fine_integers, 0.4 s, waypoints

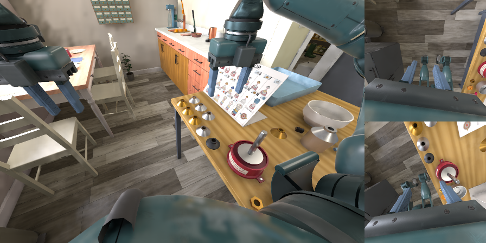R 358 -248 1121, -1 0 -100, -15 -99 0, 73. L 417 148 1120, 0 1 -100, -16 -99 -1, 41. Base. Head -20 44. Camera 106 -28 1297, 68 -25 -69, -34 -94 0
35813,-24762,112140,31312,-2325,-107,7274,41691,14809,111981,-31204,2495,-25,4148,0,0,0,-3487,7633

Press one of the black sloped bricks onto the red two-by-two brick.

35846,-24789,112123,31316,-2326,-113,7274,41722,14783,111974,-31201,2494,-17,4148,3710,-3302,81,-3485,7633
